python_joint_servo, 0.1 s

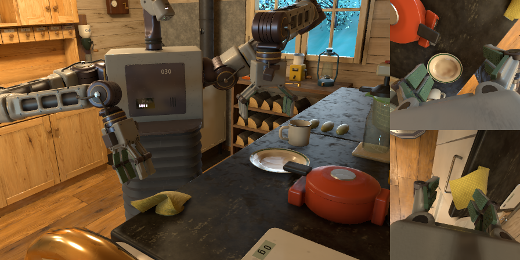R joints 81 52 -77 129 77 -77 -60, 476 -67 967, 29 30 -91, 62 66 41, 75. L joints -17 126 32 116 126 -85 40, 458 295 1106, 0 0 -100, 0 -100 0, 112. Torso joints 279. Camera 1309 7 1383, -94 10 -34, 12 99 -3
right.servo_j([1.411, 0.902, -1.340, 2.248, 1.341, -1.343, -1.042])
right.gripper.move(0.075)
left.servo_j([-0.291, 2.198, 0.566, 2.025, 2.194, -1.477, 0.697])
left.gripper.move(0.112)
torso.move(0.279)

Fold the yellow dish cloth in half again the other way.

right.servo_j([1.321, 1.046, -1.334, 2.373, 1.198, -1.154, -1.013])
left.servo_j([-0.291, 2.199, 0.567, 2.026, 2.194, -1.477, 0.697])
